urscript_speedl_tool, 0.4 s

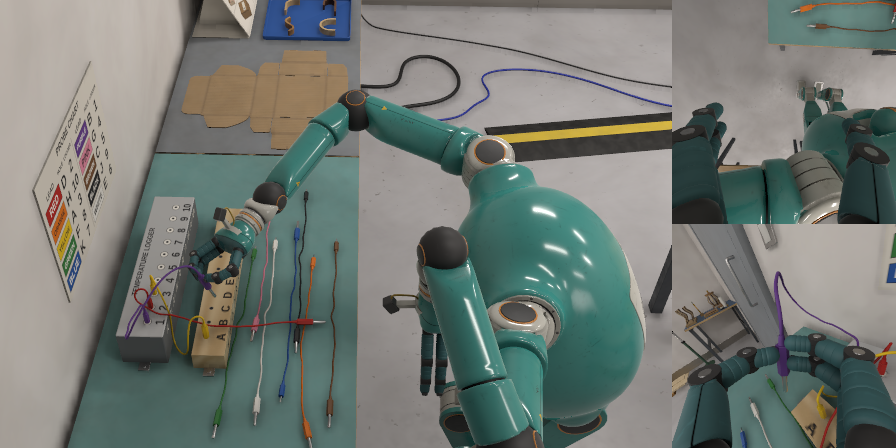R -264 1215 1126, -54 20 -82, -76 29 58, 5, tips 0 -13 129, 12 9 132, -12 10 131. L 159 1099 863, 0 100 1, 4 -1 100, 126, tips 0 75 145, 12 -74 147, -12 -74 147. Base. Camera 1449, 0 69 73, 100 0 0

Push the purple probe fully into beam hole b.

speedl(in_tool([-0.173, 0.062, -0.170, -0.32, 0.56, -0.08]), a=5) # right
rq_move(255) # right
set_thumb([0.000, 0.006, -0.005]) # right
set_index([0.000, -0.003, -0.005]) # right
set_middle([0.000, -0.005, -0.002]) # right
speedl(in_tool([0.000, 0.000, 0.000, 0.00, 0.00, 0.00]), a=5) # left
rq_move(0) # left
set_thumb([0.000, 0.000, 0.000]) # left
set_index([0.000, 0.000, 0.000]) # left
set_middle([0.000, 0.000, 0.000]) # left
set_base([0.000, 0.000, 0.000])
